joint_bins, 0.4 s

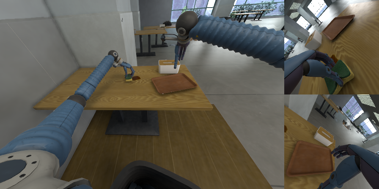R joints 105 20 -79 96 -119 92 -107, 779 76 267, 0 0 -100, 100 0 0, 116, tips 15 -27 139, 23 111 142, 6 111 142, -11 111 137. L joints 60 47 -27 73 82 -86 -48, 855 517 45, 0 -1 -100, -55 84 0, 43, tips 15 -11 144, 23 -69 143, 6 -69 142, -10 -65 138. Torso joints 234. Camera 144 39 532, 68 33 -66, 39 -92 -6

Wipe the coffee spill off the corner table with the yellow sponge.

128 128 128 128 128 128 128 255 128 128 128 128 128 128 128 128 128 128 128 128 126 128 128 128 128 130 127 63 128 128 128 128 128 128 128 128 128 128 128 128 128
